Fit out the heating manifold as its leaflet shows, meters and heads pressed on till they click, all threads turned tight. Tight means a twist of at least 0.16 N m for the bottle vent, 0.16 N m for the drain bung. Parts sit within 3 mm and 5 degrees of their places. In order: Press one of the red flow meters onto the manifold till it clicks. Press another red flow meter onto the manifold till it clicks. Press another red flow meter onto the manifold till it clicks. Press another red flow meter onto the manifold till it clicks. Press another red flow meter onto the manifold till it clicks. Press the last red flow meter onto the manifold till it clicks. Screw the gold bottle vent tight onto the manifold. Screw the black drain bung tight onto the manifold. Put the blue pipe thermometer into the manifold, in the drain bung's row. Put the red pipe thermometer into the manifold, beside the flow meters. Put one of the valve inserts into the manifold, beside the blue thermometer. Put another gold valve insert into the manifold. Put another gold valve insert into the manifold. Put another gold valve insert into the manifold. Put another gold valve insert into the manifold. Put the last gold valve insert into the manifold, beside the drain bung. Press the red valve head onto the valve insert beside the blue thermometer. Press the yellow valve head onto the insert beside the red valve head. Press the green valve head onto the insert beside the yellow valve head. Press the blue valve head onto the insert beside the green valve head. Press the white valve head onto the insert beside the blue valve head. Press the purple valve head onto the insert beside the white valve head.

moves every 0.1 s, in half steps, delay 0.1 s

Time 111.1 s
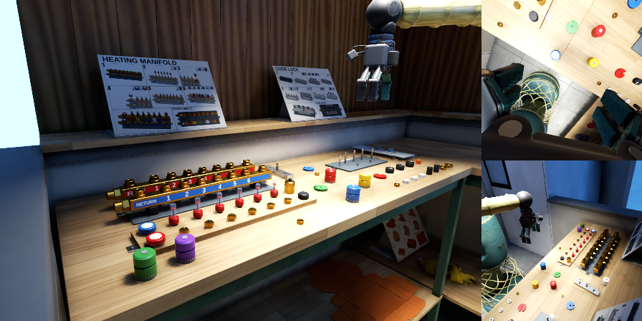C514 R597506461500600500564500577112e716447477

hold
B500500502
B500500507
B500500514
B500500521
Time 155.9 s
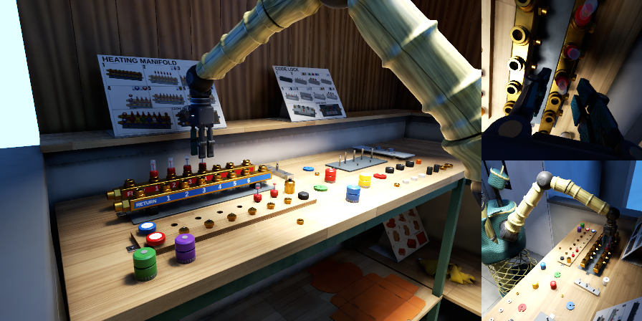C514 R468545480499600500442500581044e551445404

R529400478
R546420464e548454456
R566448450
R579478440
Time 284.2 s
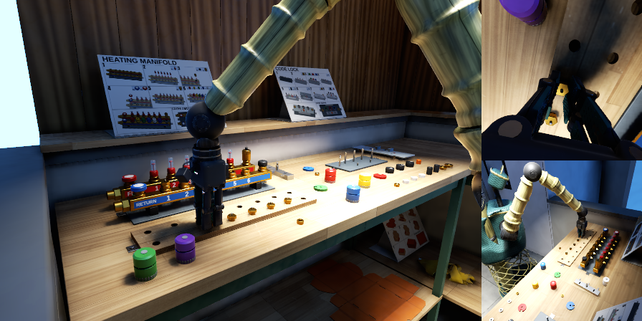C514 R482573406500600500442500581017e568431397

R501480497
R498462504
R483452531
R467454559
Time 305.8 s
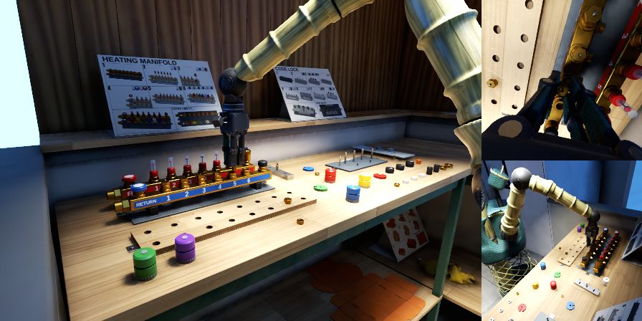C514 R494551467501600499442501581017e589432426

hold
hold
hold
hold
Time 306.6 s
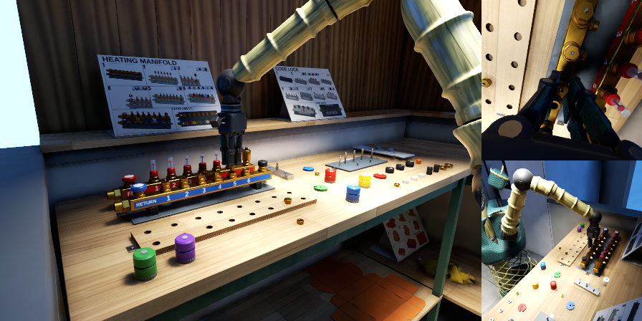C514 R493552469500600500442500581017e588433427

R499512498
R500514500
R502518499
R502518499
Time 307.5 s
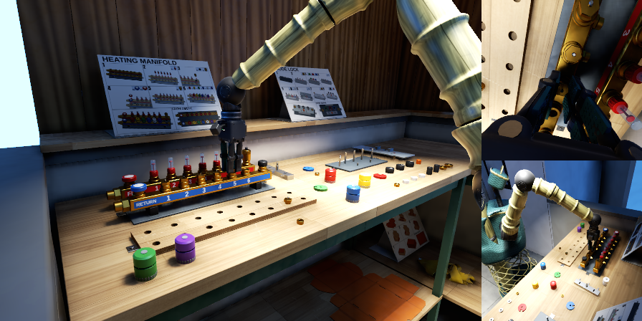C514 R493557469500600500442500581017e586434429

R502500499500500500525
hold
hold
hold
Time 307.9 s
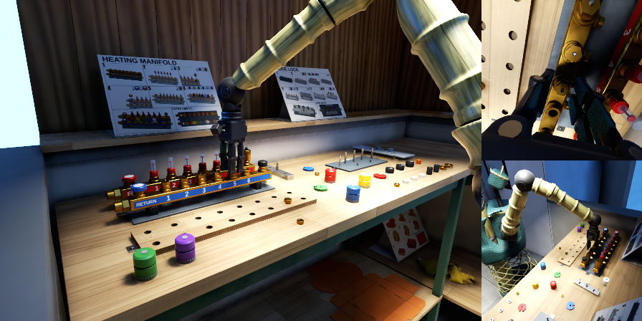C514 R493557469500600500442500581043e586434429

hold
hold
R501486497
R502462496
R516444488
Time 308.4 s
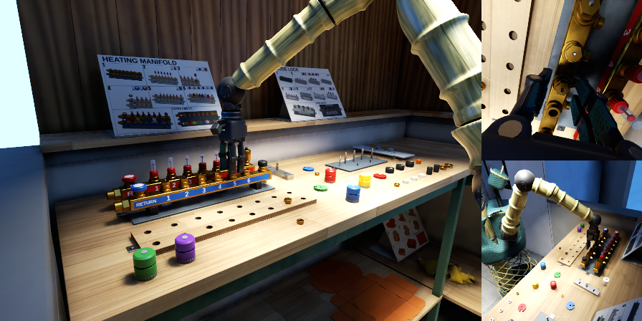C514 R493557469500600500442500581042e586434428

R540440474
R561462462
R573498455
R578528455e539474459
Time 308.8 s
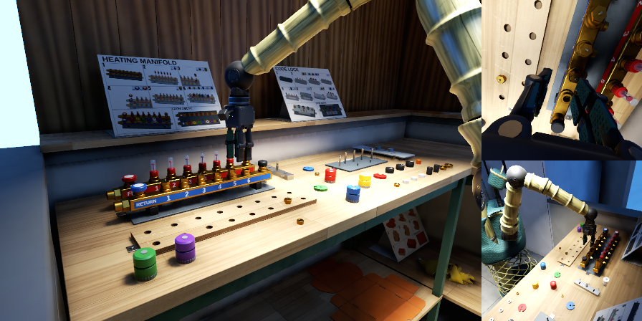C514 R501546464499600500442500581042e597428423

R578544455e514472436
R574548452e497474428
R574550452e493478432
R573550458e493484444
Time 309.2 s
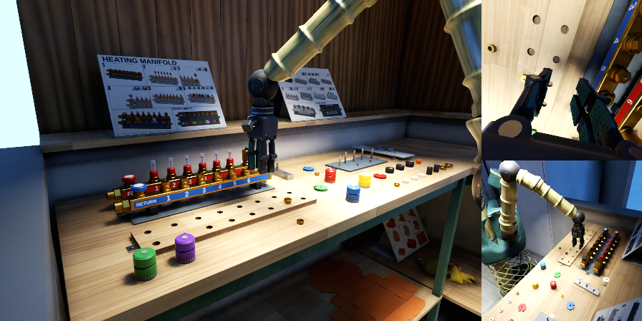C514 R518554454499600500442500581042e602422411

R567548461e494488455
R556542465e496494470
R540536474e497498488
R522524487e496500498
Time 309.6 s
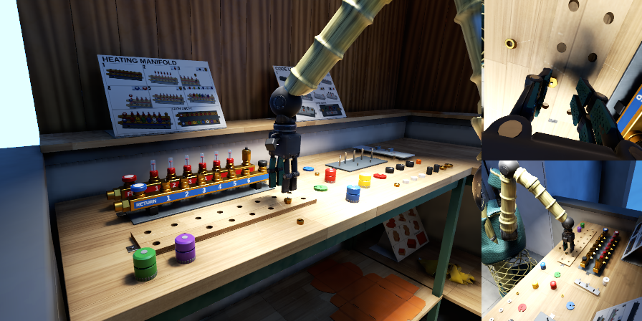C514 R532565446499600500442500581042e601419401

R509510495e498500501
hold
hold
hold
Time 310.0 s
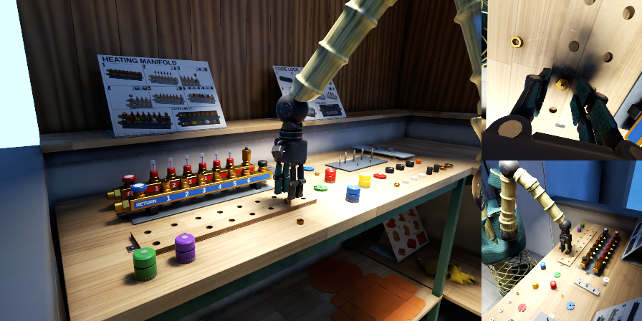C514 R535568444500600500442500581042e601419401

R500508500
R499516498
R499518498
R499514498500500500494
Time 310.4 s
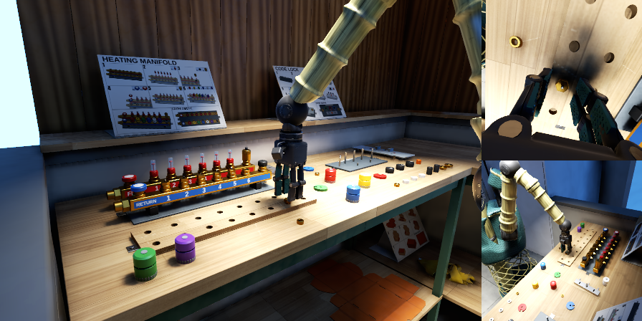C514 R535570444500600500442500581042e599420402

R500510500
R500506500
R500504500
hold
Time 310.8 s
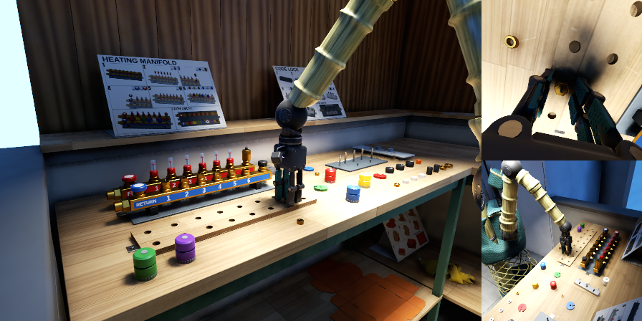C514 R535573444500600500442500581036e598421403

R501500497
R501500497502500499464
hold
R500498500500500500500
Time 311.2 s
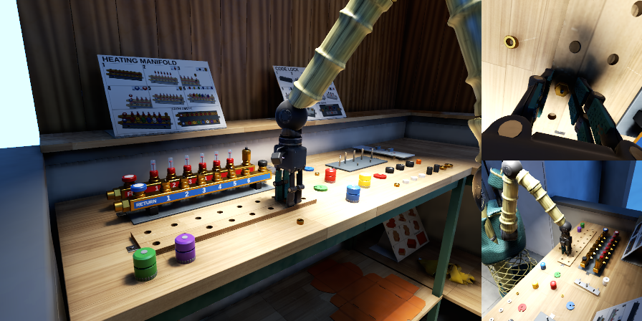C514 R535573444500600500442500581033e597421403

hold
R500496500
R499480498
R497462502
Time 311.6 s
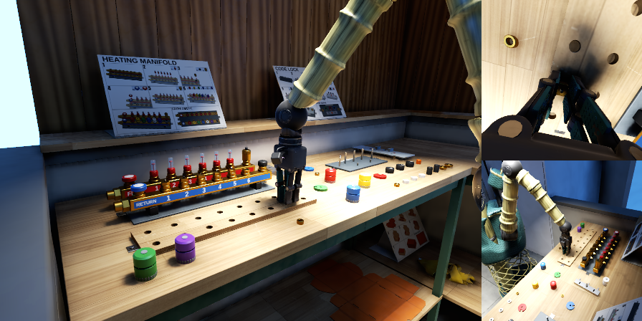C514 R535573444500600500442500581017e597421403

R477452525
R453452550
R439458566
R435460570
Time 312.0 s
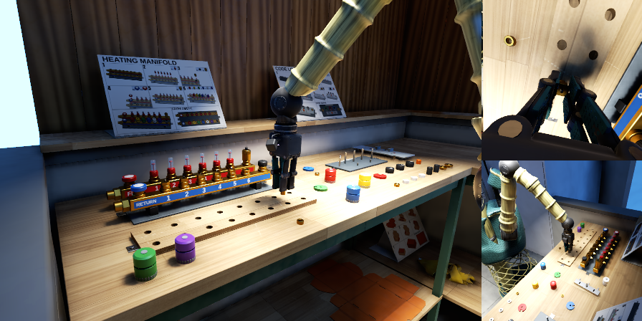C514 R530563449500600500442500581017e600420403

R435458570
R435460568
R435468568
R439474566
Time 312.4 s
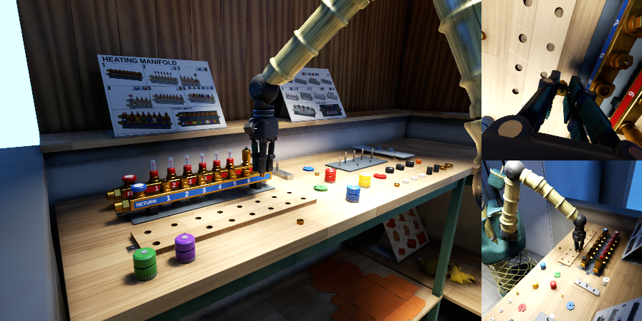C514 R516554464500600500442501581017e594424411

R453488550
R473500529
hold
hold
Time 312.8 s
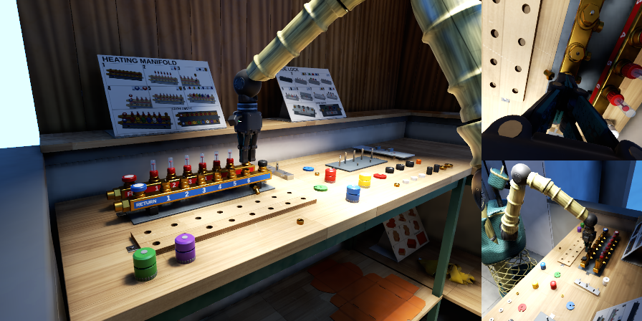C514 R505552476501600499442501581000e587429417

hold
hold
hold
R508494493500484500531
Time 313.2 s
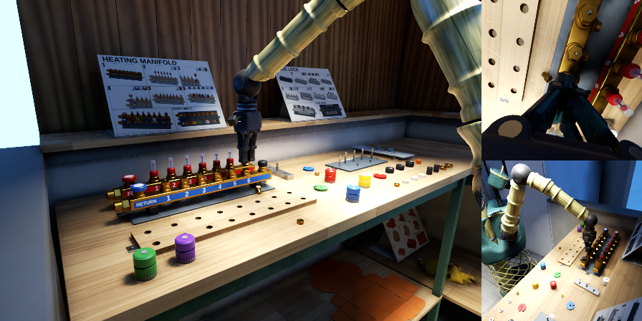C514 R505552476500600500442500581000e587429417

R516490488500468500500
R520488486500462500500
R520490486500464500500
R519496484500464500500
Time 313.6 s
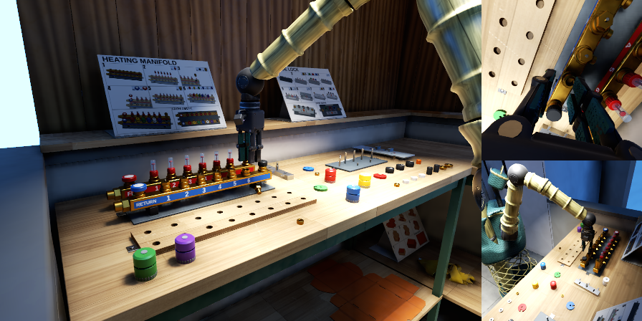C514 R508550474500600500428500569031e593428420

R520498486500462500500e527494503
R520500486500462500500e507490480
R519504484500462500500e494488469
R515510486500462500500e488490468
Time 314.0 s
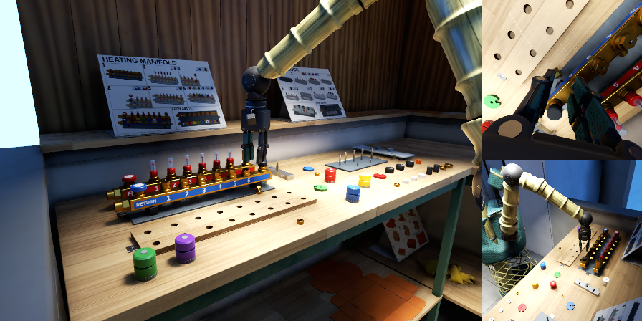C514 R512550471500600500411500546031e599426420

R517514490500464500500e493496483
R513518490500464500500e494498490
R511520491500462500500e497500499
R508522493500462500500
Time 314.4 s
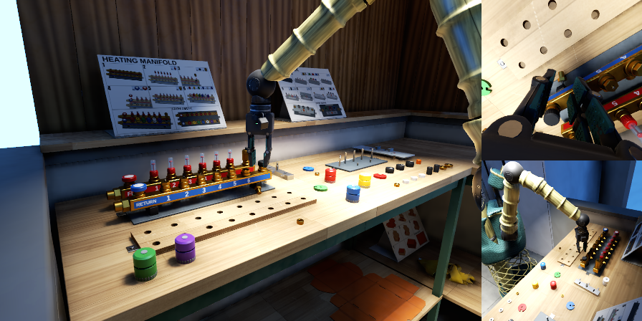C514 R516553469500600500402500519031e597425415

R507520496500464500500
R505522497500464500500
R504524495500462500500
R502524496502462499500
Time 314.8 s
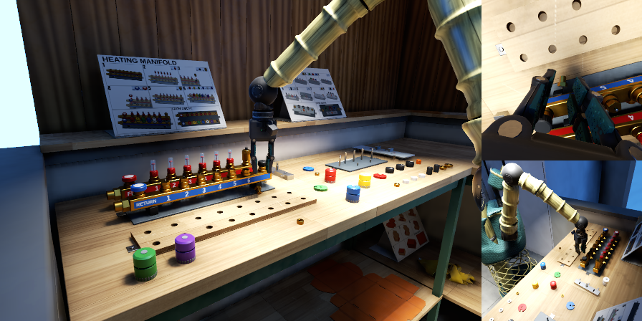C514 R517558468500600500400500491031e600426421

R502522499500464500500
R502524499500470500500
R502526499500478500500
R501516497
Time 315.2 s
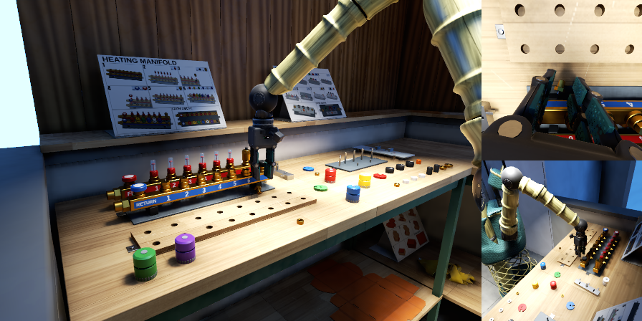C514 R518563468500600501406500465031e602429429

hold
hold
hold
R498514504
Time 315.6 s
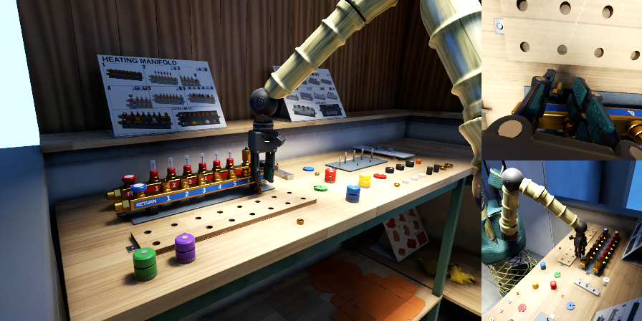C514 R518565467500600501408500461031e602430430

R495530507499500503500
R494534506
R498530504500500500500e479510508
R498522501e480506502
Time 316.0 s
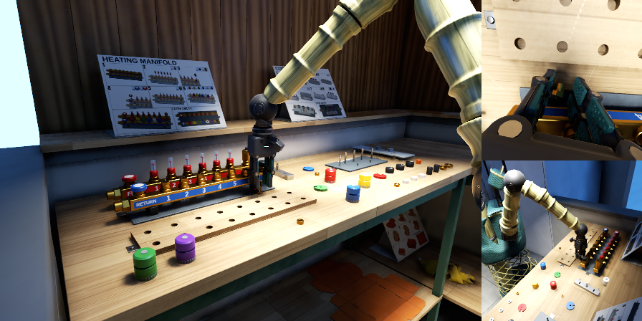C514 R517570469499600500408499461031e600432433

R500514500
R500510500
R500506500
hold
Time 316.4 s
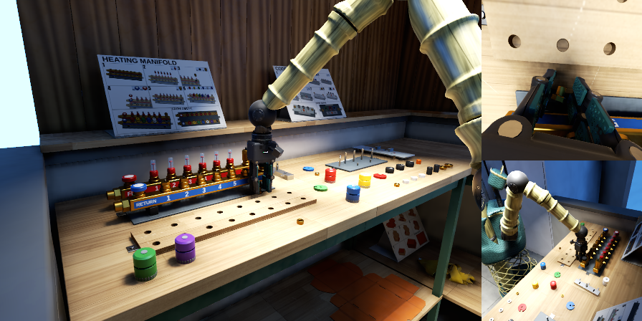C514 R517574469499600500408499461031e596434434

hold
R502498499500500500469
hold
hold
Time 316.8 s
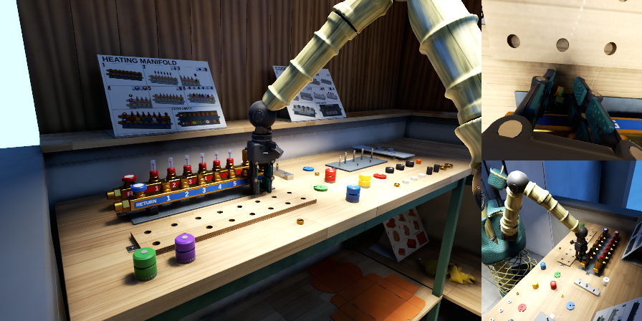C514 R517574469499600500408499461031e596434434

hold
hold
hold
Re493498492
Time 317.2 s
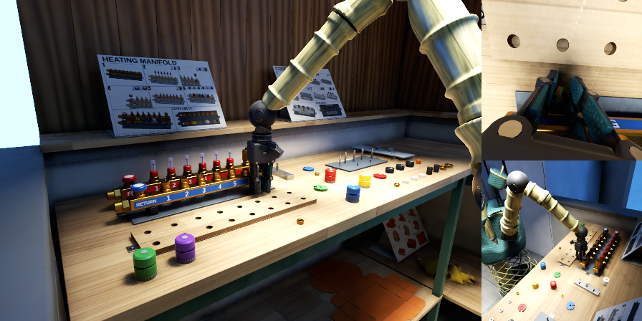C514 R517574469499600500408499461023e596434434

Re482494481
Re474492471
R499498498e473492465
R501480497503500501500e485484458
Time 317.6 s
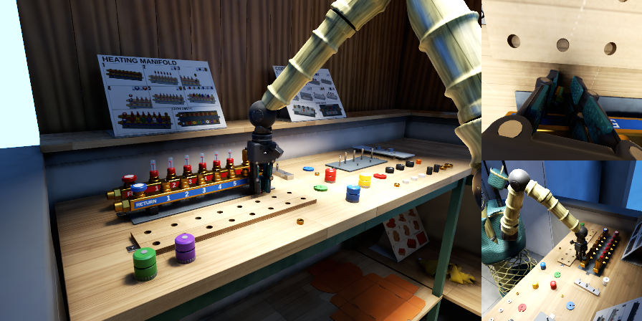C514 R517574469499600500408499461023e593432430

R502458496504498502500e506476455
R504452495515496510500
R506460494526494517500
R502464492530492520500
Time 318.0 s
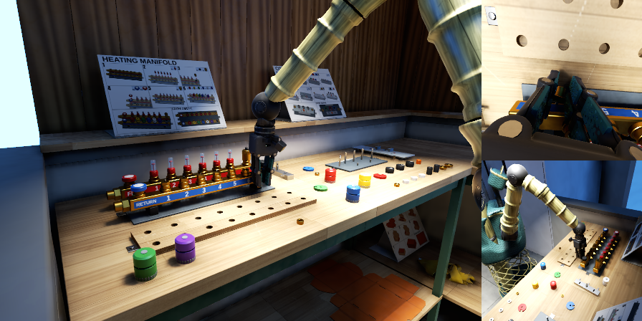C514 R517567469494599508409498459020e594428420

R502466492532492519500
R502468496532492519500
R498468497533492520500
R495470499534492519500
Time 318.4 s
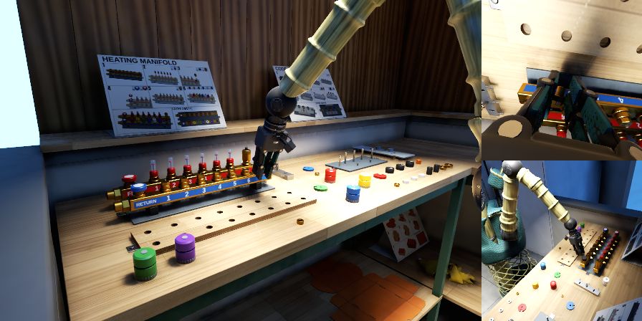C514 R517560467478593529412494453020e596421402

R493472500535492517500
R485474502535492517500
R480478505535494517500
R474490511533494518500
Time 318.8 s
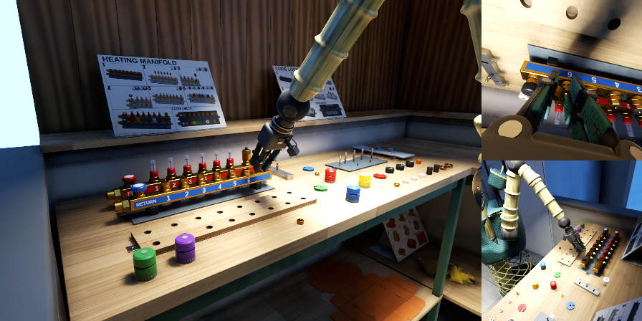C514 R515554468464579550416496446020e588420378

R469500514534494515500
R472514516531496514500e377570416
R476522514525496511500e391570441
R487518510516498507500e430548467
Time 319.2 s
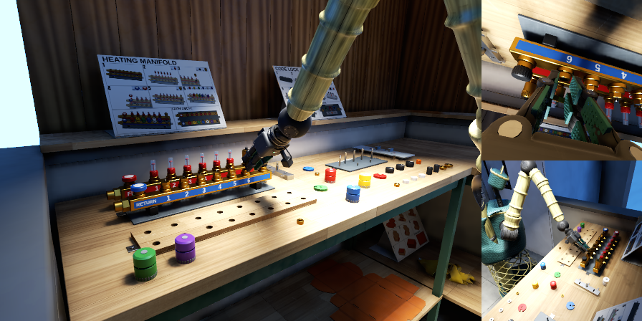C514 R509555471454561564418499442020e566430358

Re471522487
hold
hold
R503504501501500495500
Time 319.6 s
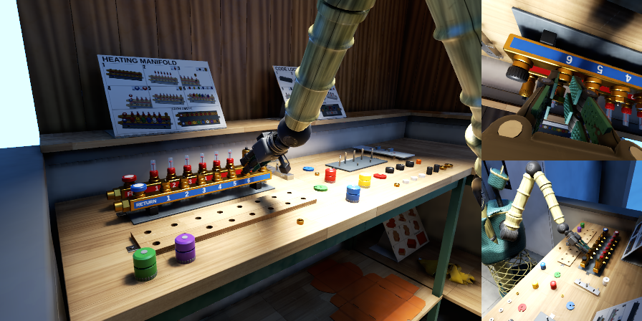C514 R508557471452557567419500442020e557437353

R504506500502500492500
R503506498
R502506499
R500508500
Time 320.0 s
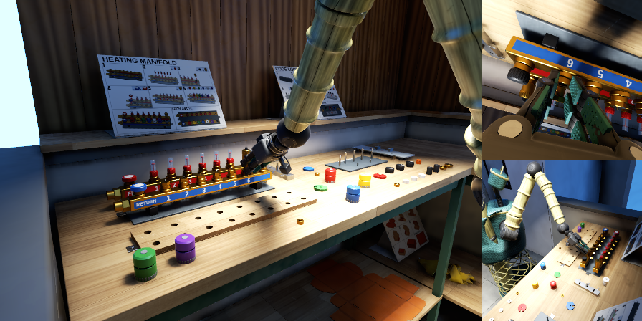C514 R508558471454558567419504442020e555438352

R500508500
R499508498
R501508497
R500506500
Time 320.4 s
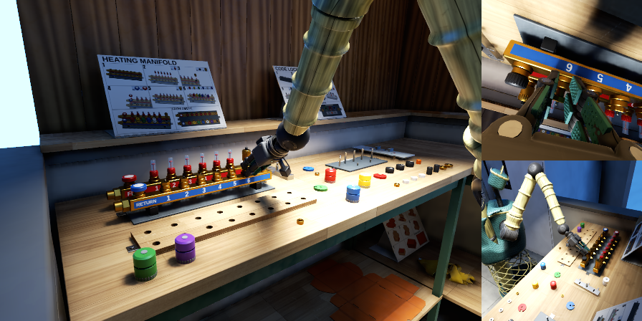C514 R508560471454558567419503442020e554439352

R500504500
hold
hold
R500500500500500500512
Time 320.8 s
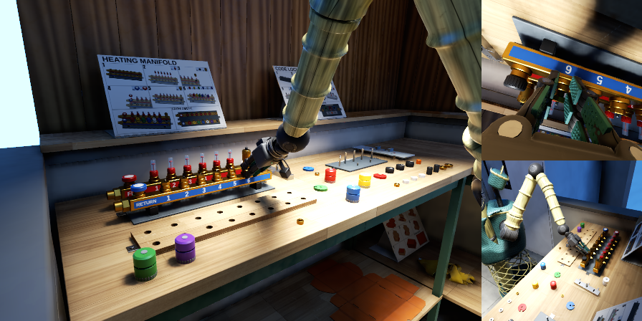C514 R508561471454558567419503442020e553440352

hold
hold
hold
hold
R502496499
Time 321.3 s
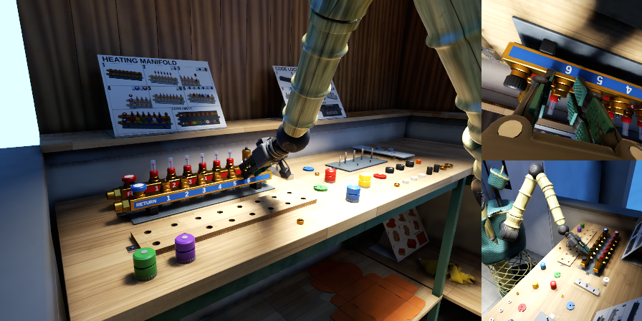C514 R508561472454558567419503442032e553440352

R502490499
R499482498
R499478498
hold
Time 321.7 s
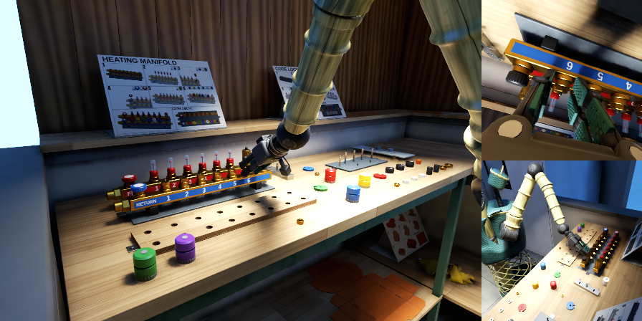C514 R508558471454558567419503442032e554439352

hold
R500500500
hold
R502496499499500498500
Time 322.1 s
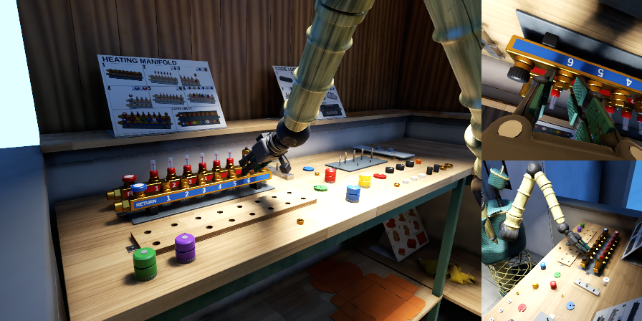C514 R508557471454558567419503442032e556438351

R500488500492500493500
R501476502484500488500
R507470505475502485500
R508470507470500480500
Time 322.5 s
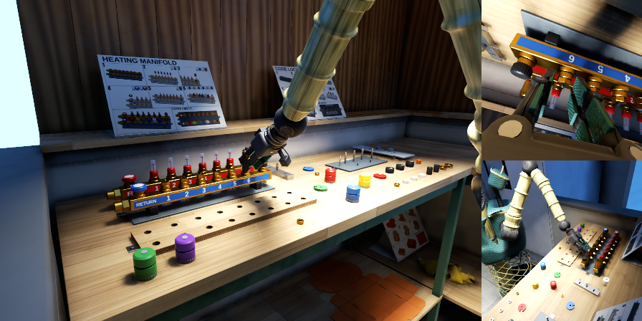C514 R509554472458566563419504442032e563432357

R513472511468502481500
R517476513467504482500
R521480513464508486500
R527486514466514490500e581492603
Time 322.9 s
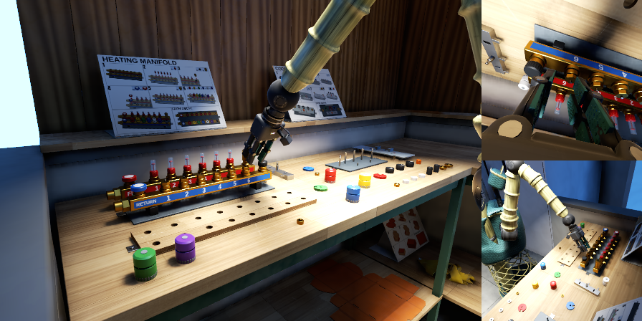C514 R512548474470584546418501443032e590419383

R531492517468518489500e538502561
R529492513468520489500e513504539
R530494512468520489500e507506535
R536496514470520488504e505508536
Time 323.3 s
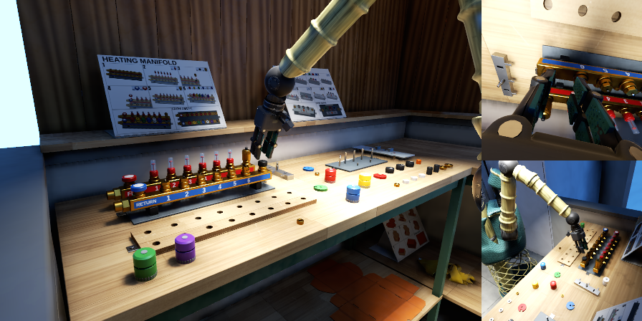C514 R518546477482595527411496455032e601419399

R537498516471522487500e503510540
R534498515473522486508e498512540
R537500516473524486500e493512536
R542500517476526486509
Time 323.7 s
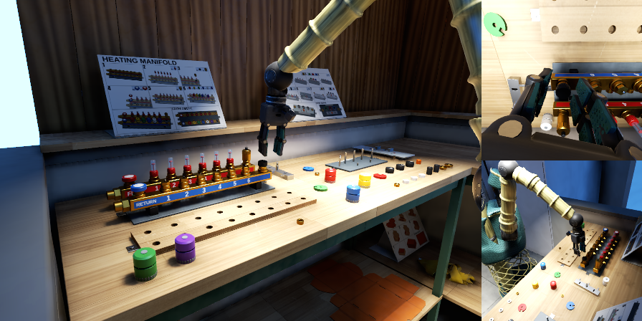C514 R526546481494600508405497470041e602421407

R552502521486530492500
R560502523496536498509
R564500523502538499500e478494466
R562502524502538499508e461496458
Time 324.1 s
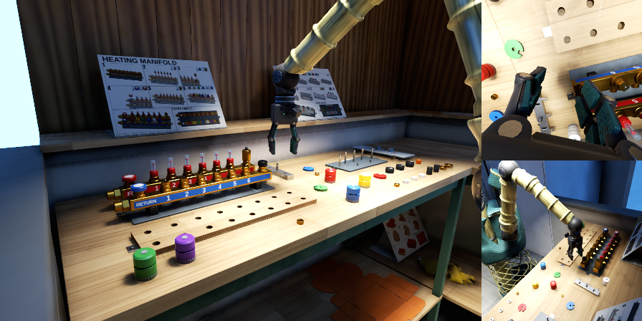C514 R538546486499600500400499495060e603422411

R558506524501538497500e454502460
R562508524499538498500e460504470
R563506526500538500500e466504478
R562506524502538499500e458508480
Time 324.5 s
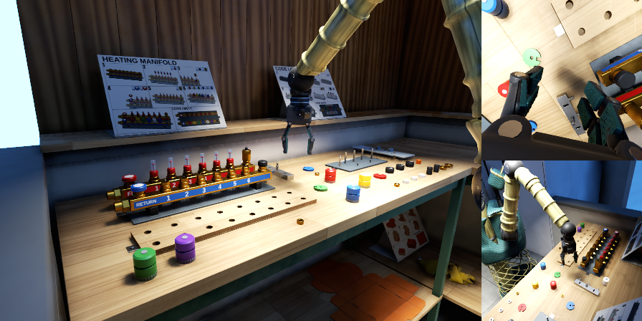C514 R551548491499600499403500523068e595422403

R561510522502538499500e461508488
R561512522501538497500e457512493
R562514524501536497500e451516496
R560516523502536499500e462516506
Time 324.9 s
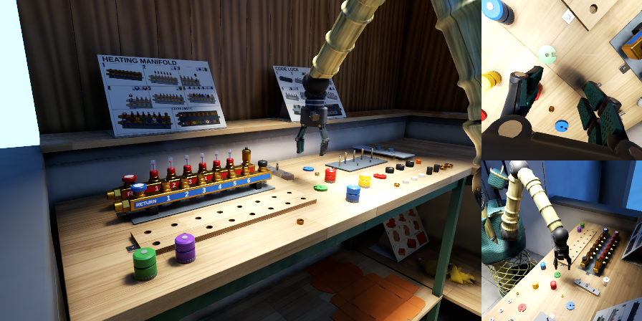C514 R565550497500600500413500550068e587423400

R559520521500538500500e477514516
R560522520500538500500
R556530521501538497500
R548536518501534497500
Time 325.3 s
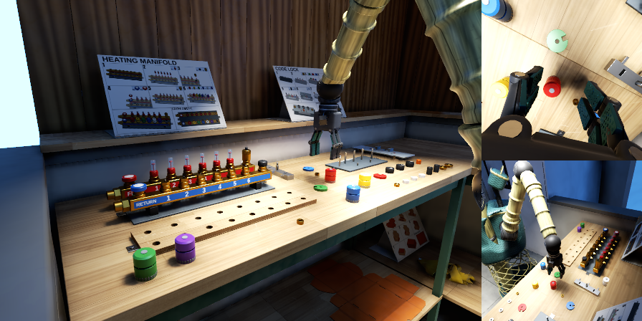C514 R577555502499600500431500572068e582426404

R535542512500522500500
R521540509500510500500
R511524503e491508517
R502506499502500499500
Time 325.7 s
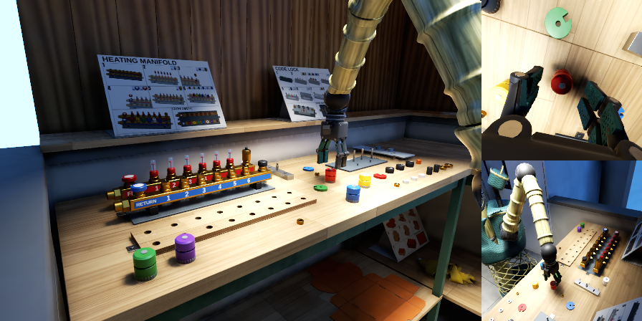C514 R584563505500600499442500582068e581429411

hold
hold
R502500499
hold
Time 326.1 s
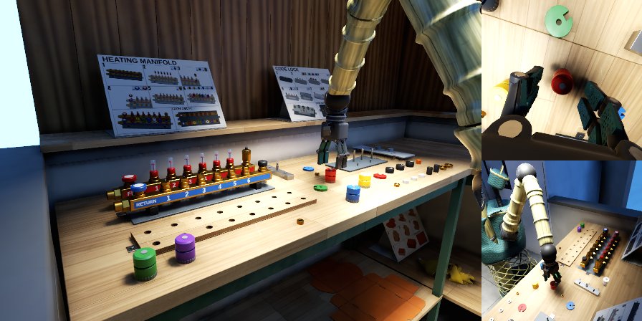C514 R584563505500600500442500582068e580430412

R499500498
hold
hold
R500518500
R500534500
